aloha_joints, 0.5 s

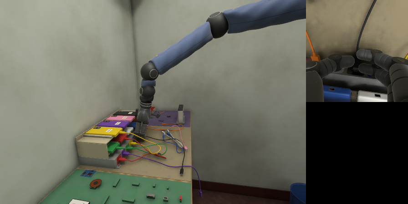R joints 92 20 -123 74 -52 -2 40, 953 -141 824, 22 -2 -97, -29 95 -8, 5, tips 0 -16 159, 15 8 162, -15 14 161. Torso joints 788. Base. Camera 495 499 1200, 49 -84 -23, -87 -49 -5
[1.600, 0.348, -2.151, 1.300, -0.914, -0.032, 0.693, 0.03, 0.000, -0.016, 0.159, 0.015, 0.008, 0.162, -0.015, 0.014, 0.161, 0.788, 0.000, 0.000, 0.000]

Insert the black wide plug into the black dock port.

[1.577, 0.335, -2.106, 1.272, -0.969, -0.078, 0.669, 0.00, 0.000, 0.004, 0.146, 0.015, -0.010, 0.150, -0.015, -0.004, 0.150, 0.786, 0.000, 0.000, -0.001]
